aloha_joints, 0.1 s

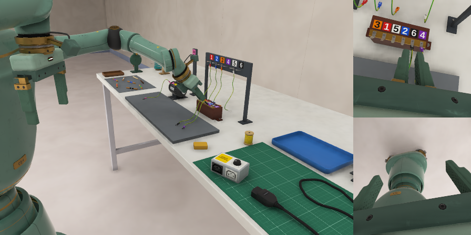R joints 129 41 -84 125 -103 120 -135, 386 -142 215, 0 0 -100, 0 -100 0, 110. L joints 117 43 -113 82 82 -80 -75, 711 367 86, 54 36 -76, 55 -84 -1, 11. Torso joints 200. Base. Camera 718 -647 416, -10 92 -38, 99 10 0
[2.037, 0.755, -1.965, 1.440, 1.430, -1.388, -1.302, 0.10, 2.257, 0.713, -1.457, 2.174, -1.801, 2.103, -2.350, 1.00, 0.200, 0.000, 0.000, 0.000]

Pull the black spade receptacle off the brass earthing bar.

[2.028, 0.752, -1.964, 1.426, 1.422, -1.375, -1.310, 0.10, 2.256, 0.713, -1.457, 2.174, -1.801, 2.103, -2.350, 1.00, 0.200, 0.000, 0.000, 0.000]
